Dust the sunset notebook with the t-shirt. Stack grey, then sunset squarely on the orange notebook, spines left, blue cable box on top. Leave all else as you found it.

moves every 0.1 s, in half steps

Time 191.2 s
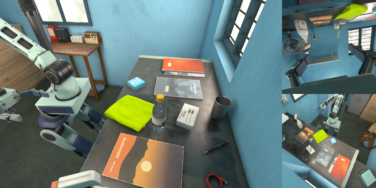C540 R393601354599506486514512598138e324539431

hold
R510504501495496508500
R524508501490488519495
R532510501487482527500
R532512501485480529493
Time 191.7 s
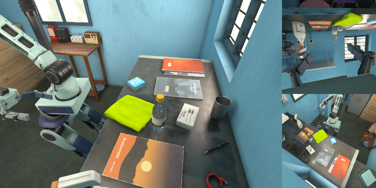C540 R398603355598520494501521598131e328535429

R532512501483482528500
R532512499483482526500
R530512499483480526500
R526512499483482526496
R526512499481482524500
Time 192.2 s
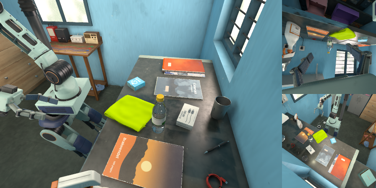C540 R406606354589545506477534591127e339526424

R528512499481480524500
R526512497481480524500
R526512497481482524495
R526510497480482522500e524488501
R528510497480480522500e504498500
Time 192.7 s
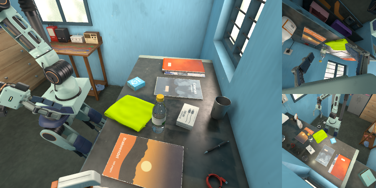C540 R414609354575566511452542577122e349521422

R529508495480478522500e496502498
R529508495480478522496e499502494
R531508495478480520500e505498494
R531506495478480518500e511494493
R533506495478478518497e513494489
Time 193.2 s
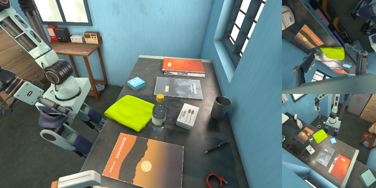C540 R422611352557581510429543556117e351520420

R535506496478476518495e513496487
R537504496478476518500e515496488
R539504496478476516500
R540504498478476514500e519492488
R544504501478476514496e519492488
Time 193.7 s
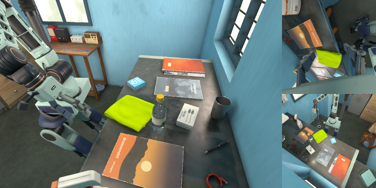C540 R433613351542591504412539528112e356518416

R544502503478474514500
R548502505478474514500
R549502507479472512497e523494488
R551502510479472510495e520496486
R553504512479472510500e523494488
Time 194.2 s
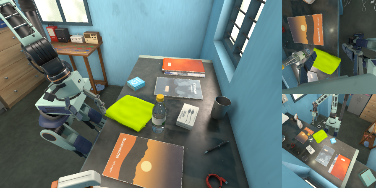C540 R446614353530595494405530496104e364516413

R555504514479472508500e527494489
R556504520481470508500e529494491
R558504522481470508495e531496491
R559506527481470506500e533496495
R561506531481468504500e536494500
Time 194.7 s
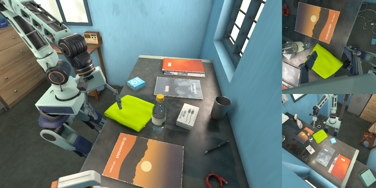C540 R462615359526595484409519464099e373514411

R560506537483468504500e538494502
R562508541483468504496e538496504
R562510545484468502500e538498504
R561510549486466502500e537498508
R560510555488466503497
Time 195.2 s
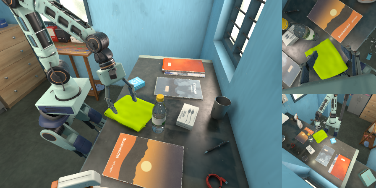C540 R479617372528593478424508435093e384513413

R558512561488466503495
R555514566488466501500
R555516570490464499500
R540512555492472499500
R518504524
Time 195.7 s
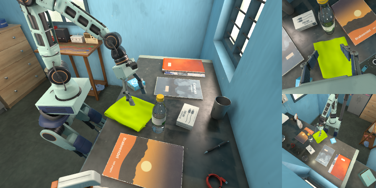C540 R493621387533592477445499416090e394513418

hold
hold
R500506498
R500534496
R503562494
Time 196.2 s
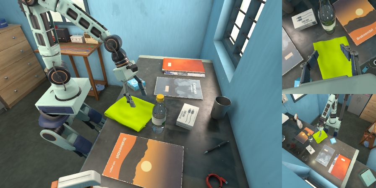C540 R493626387533592478445500416090e397513419

R505578494
R505578494
R503574494
R502568496
R502552500
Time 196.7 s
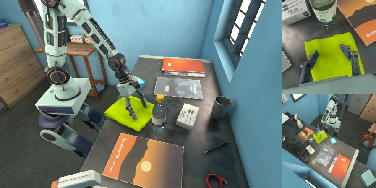C540 R494646386533592478445500416090e414517424

R500532502
R498514502
R498510500
hold
hold
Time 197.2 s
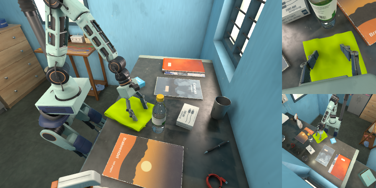C540 R494648386534591478445500416091e417518424

R498504502500500502490
R498502502500500502490
R498502502500500500490
R496502500500500500490
R496502500500500502490
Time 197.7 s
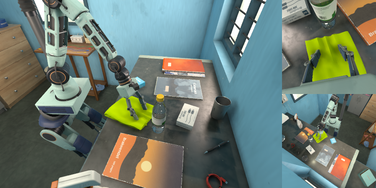C540 R494647386534591478445500416071e416518424

R496504500500500502490
R498504500500500502490
R498504500500500502490
R500506500500500502490
R498506502500500502490
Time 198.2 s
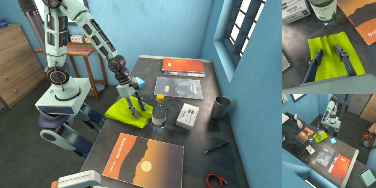C540 R494647386534591478445500416051e416518424

R498506502500500502490
hold
hold
R498508500500500500490
R498508500500500500490
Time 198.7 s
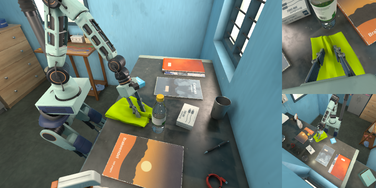C540 R494647386534591478445500416033e416518424

R498508500500500502490
hold
R498508500500500502497
hold
R498506502502500502490
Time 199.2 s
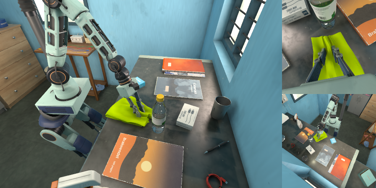C540 R494647386534591478445500416024e416518425

R500508502502500502490
R500510500500500500490
R500510500500500500491
R500510500500500502491
R500500500500500502491
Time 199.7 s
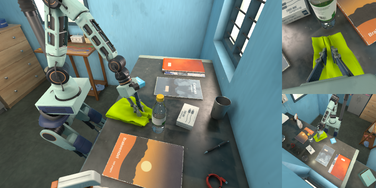C540 R494647386534592478445500416017e416518424

R500486500
R500460500500500500492
R500432500500500500494
R496412496500498500495
R492408485502496500495
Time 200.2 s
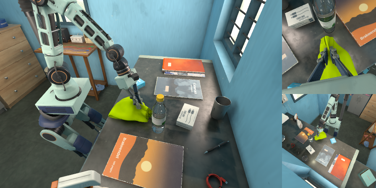C540 R493631385534592478446500416009e405515422

R476428457502490502500
R459456429500484502500
R453482416500480502500
R449496414500480502500
R449502410500478504500
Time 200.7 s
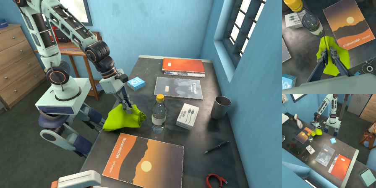C540 R483623368536592484459500409009e392513415

R449506412500478504500
R456524421500480502500
R461544431500482502500
R478566457498488502500e585516495
R492580485
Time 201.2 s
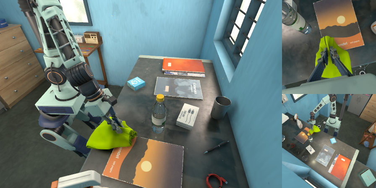C540 R472634348536593491474501403009e407515414

R498574500
R498558502
R500532502
hold
hold
hold
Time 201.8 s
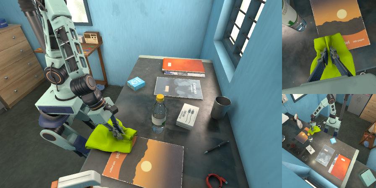C540 R472643348536593490474500403009e416518411

hold
R538508500500498500500
R575506494500496498500
R594508488500496496500
R592506484499496492500
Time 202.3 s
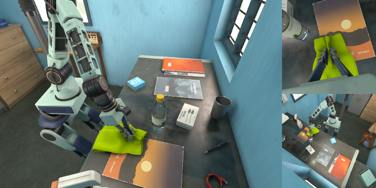C540 R484643346537592490475500403009e424522410

R590506482499496492500
R590508482499494492500e554532488
R592508482499488492500
R592506482499480492500
R591508480499474492500
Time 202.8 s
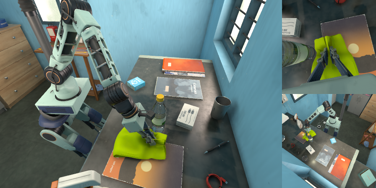C540 R510643340545589494486500401009e438530406

R591508480499470492500
R590508482501470492500
R590508482501470492500
R591508480499470492500e543562452
R583508475499474492500e539564454
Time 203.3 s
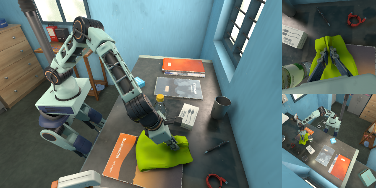C540 R533643333550587507512500401009e450544393

R549508455499496494500e522546462
R507508438500520496500e507520477
R468506444500528500500e494494495
R443508466500524504500e485476510
R426506494499516506500e476462522
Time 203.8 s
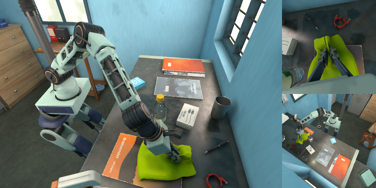C540 R529643322552586499497500400009e451548389

R416506513499512508500
R413506525501510510500
R413506527503508510500
R411506525503508510500
R411506525503508510500
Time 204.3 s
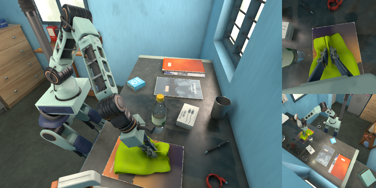C540 R506643327547588494488500401009e440535396

R413506527503510510500e469468527
R411506527503510510500e469470529
R411506527503508510500
R411506525503508510500
R413506527503510510500
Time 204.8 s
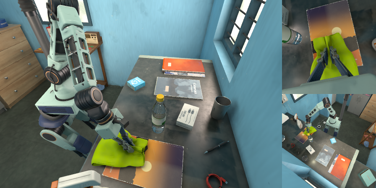C540 R482643333540591491479500402009e429526402

R415506523503510508500
R424506498503508508500
R441506467
R472506445502502504500
R501506436
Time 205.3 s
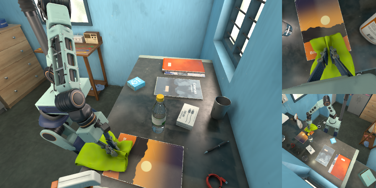C540 R468643327537593491475501403009e424523400

R540506450498502500500e545530475
R572506468496502496500e546530487
R589506477497500494500
R591506480499500494500
R593506480499500492500
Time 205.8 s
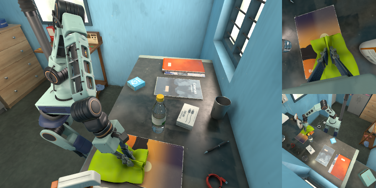C540 R488643318540591490475500403009e435531395

R593506480499500492500
R591506480499502492500
R591506480499502492500
R590506482497500492500e539540488
R592506482497500492500
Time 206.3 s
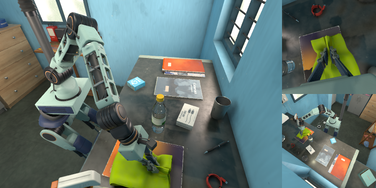C540 R511643311546588488475500403009e445541391

R592506482499500492500
R589506477499502494500
R578506470499504494500
R563506460499508494500
R525506440498518496500
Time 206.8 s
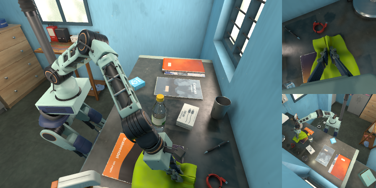C540 R530643302549586485471500404009e454554385

R487506432498524498500
R450506460500516500500e494494495
R424506496502508504500
R413506521503504508500
R411506527503502510500
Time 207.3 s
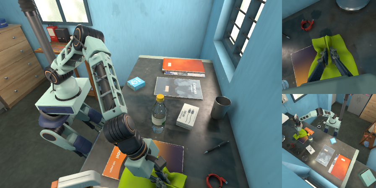C540 R514643298546587480461500408009e450550385

R412506529505500511500
R412506529505500509500
R413506527505500509500
R413506527505500509500e474470517
R411506527505502511500
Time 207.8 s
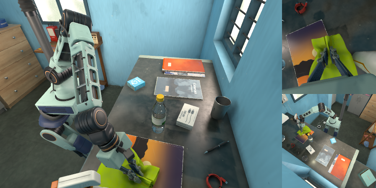C540 R490643305541589483462500408009e441538389

R419506527505502509500
R448506518503500506500
hold
R498508504
hold
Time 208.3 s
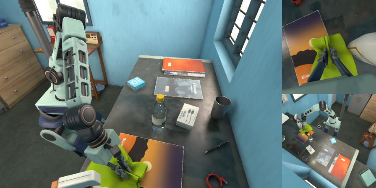C540 R482643307539591483462499408009e437534391

hold
R462506514504502504500
R427506524505502507500
R412504529505500507500
R419506525505500509500
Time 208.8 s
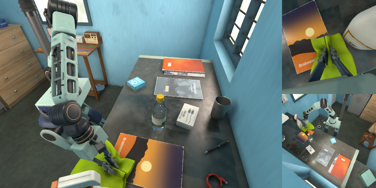C540 R467643311536592485462500408009e431529393

R448506517e491490509
hold
hold
R500506504
hold
hold
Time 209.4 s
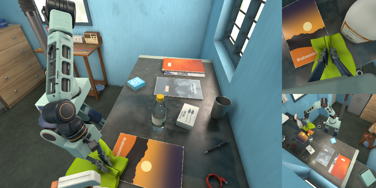C540 R463643313534593486462500408009e429528394

hold
R508506533502486502500
R517506564502472502500
R524504579502478500500
R526506577502492500500
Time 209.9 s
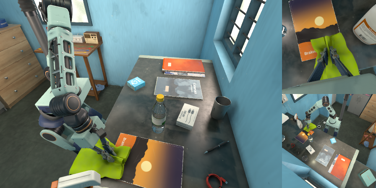C540 R466643323536593490474499403009e426525398

R524506577
R524504577
R524504577
R524506577
R524504577
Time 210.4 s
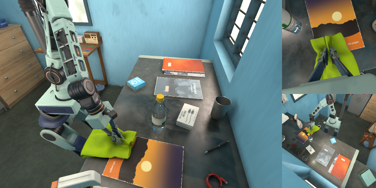C540 R472643344536593489474499403009e419520408

R522504573
R515506546
R506506521
hold
R501504506
R501504506502500500500
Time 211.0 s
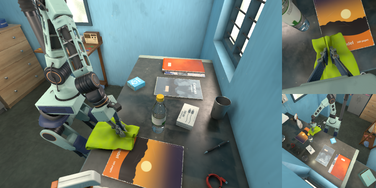C540 R474643351536593490474499403009e415518412

hold
hold
R507476513
R511434525
R514408540500500498500
R516412556
